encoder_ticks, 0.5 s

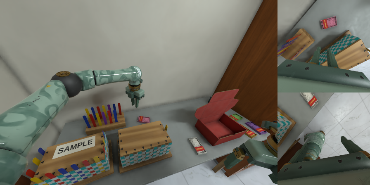R joints 116 68 -109 131 -117 102 -150, 357 -282 1038, 0 0 -100, 0 -100 0, 110. L joints 101 27 -100 71 128 -101 53, 579 188 1013, 0 0 -100, -36 -93 0, 22. Torso joints 353. Base. Camera 146 27 1409, 80 25 -55, 30 -95 0
3363,2823,808,3542,718,3209,342,110,3192,2360,911,2853,3501,896,2650,22,353,0,0,2048

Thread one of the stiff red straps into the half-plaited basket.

3363,2823,808,3542,718,3210,342,110,3149,2420,985,2745,3474,844,2287,22,353,0,0,2048
